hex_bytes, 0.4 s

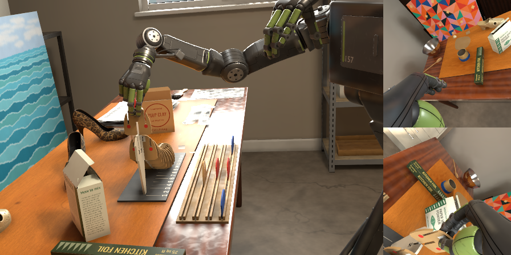R -189 345 1255, -23 97 -3, -17 -7 -98, 0, tips 14 40 125, 24 54 126, 6 55 125, -10 43 56, -22 42 51. L 193 142 901, 0 100 0, 92 0 38, 96, tips 15 12 123, 21 -106 124, 4 -106 125, -13 -107 122, -28 -104 102. Base. Camera 625, -3 31 95, 100 8 0

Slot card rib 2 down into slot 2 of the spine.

84F7E695A7F1801819FFD800800800800800800800800800800800800800800800800800800800800800000800800800800800800800800800800800800800800800800800800
